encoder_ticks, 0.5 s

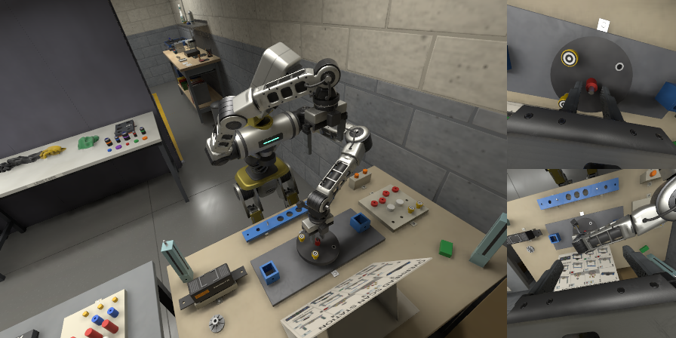R joints 143 -5 -111 51 146 -106 55, 402 41 1269, 0 0 -100, 0 100 0, 110. L joints 94 8 -112 85 96 -69 74, 437 -9 860, 0 0 -100, 1 100 0, 34. Torso joints 401. Base. Camera 886 -368 1685, -75 26 -61, 43 89 -16
3671,1986,784,2632,3709,847,2669,110,3119,2141,776,3013,3145,1260,2888,34,401,0,0,2048

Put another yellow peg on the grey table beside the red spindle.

3671,1986,784,2635,3709,849,2670,110,3183,2275,788,3104,3173,1224,2833,36,402,0,0,2048
